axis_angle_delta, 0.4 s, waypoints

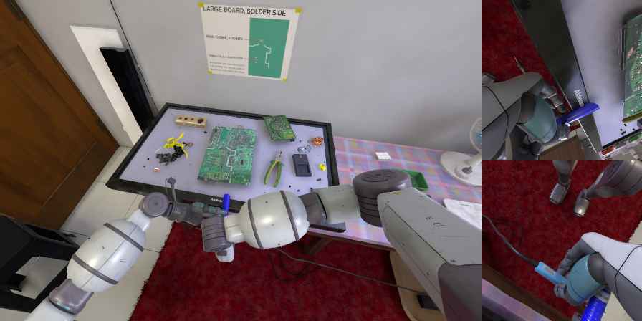R 470 40 521, 69 -9 -72, -71 9 -69, 13, tips 20 42 152, 29 75 154, 6 76 155. L 525 72 611, -3 -100 1, -2 1 100, 25, tips 21 -38 153, 30 -86 154, 6 -82 154. Base. Head 0 52. Camera 227 0 1324, 62 0 -78, 0 -100 0

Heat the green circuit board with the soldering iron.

right position: 0.9 -0.2 -0.2; rotation: 0.05 0.96 -0.28 3.4; gripper: 0.0; thumb: 0.4 2.9 -1.1; index: 0.0 -1.9 -0.8; middle: 0.0 -1.2 -0.5
left position: 0.1 -0.1 -0.1; rotation: 0.35 0.93 0.10 0.1; gripper: 2.3; thumb: 0.1 0.2 0.1; index: 0.0 0.1 0.1; middle: 0.0 0.6 0.0
base: 0.0 0.0 0.0
